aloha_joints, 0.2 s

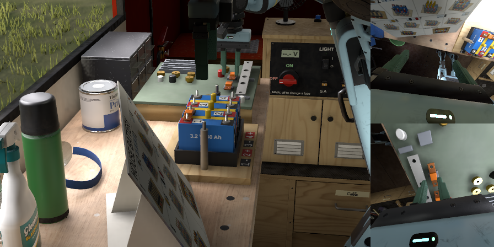R joints 119 69 -103 122 92 -85 -38, 399 -327 117, 0 0 -100, 100 0 0, 26. L joints 3 126 36 111 -51 92 -142, 376 339 345, 0 0 -100, 0 -100 0, 110. Torso joints 468. Base. Camera 229 1389 669, 16 -91 -39, -99 -17 -2
[0.058, 2.207, 0.635, 1.934, -0.894, 1.602, -2.478, 1.00, 2.081, 1.204, -1.795, 2.124, 1.602, -1.488, -0.657, 0.24, 0.468, 0.000, 0.000, 0.000]

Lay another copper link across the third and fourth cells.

[0.058, 2.207, 0.635, 1.934, -0.894, 1.602, -2.478, 1.00, 2.075, 1.204, -1.797, 2.124, 1.597, -1.482, -0.648, 0.24, 0.468, 0.000, 0.000, 0.000]
